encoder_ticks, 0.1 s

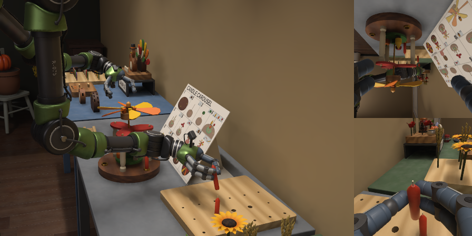R joints 10 -7 85 90 49 14, 425 -504 147, -18 -97 -15, -98 17 3, 7, tips 0 -12 145, 12 11 146, -12 13 146. L joints 15 41 43 71 -83 151, 660 166 222, -34 -79 -51, 90 -43 9, 90, tips 0 54 145, 12 -53 146, -12 -53 146. Torso joints 705. Base. Camera -493 -1123 685, 73 61 -32, 65 -76 3
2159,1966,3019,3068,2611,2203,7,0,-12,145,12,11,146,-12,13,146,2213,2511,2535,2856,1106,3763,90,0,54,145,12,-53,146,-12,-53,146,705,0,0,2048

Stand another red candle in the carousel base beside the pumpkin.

2040,1903,3038,3034,2691,2239,0,0,0,140,12,1,142,-12,3,143,2213,2512,2532,2855,1107,3762,90,0,55,145,12,-53,146,-12,-53,146,705,0,0,2048
